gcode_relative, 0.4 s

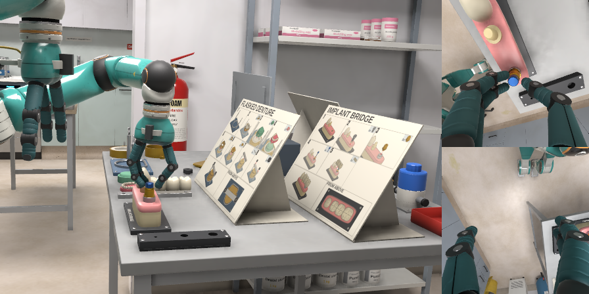R 323 -185 256, 0 0 -100, 0 100 0, 126, tips 0 -75 146, 12 74 147, -12 74 147. L 472 153 110, -5 2 -100, 95 -32 -6, 19, tips 0 19 145, 12 -18 146, -12 -18 147. Base. Camera 526 -964 398, 9 98 -18, 100 -8 5

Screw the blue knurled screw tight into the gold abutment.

T2 G91 G1 X-0.3 Y2.9 Z-0.1 A-0.1 B-0.1 C45.7 S19.7
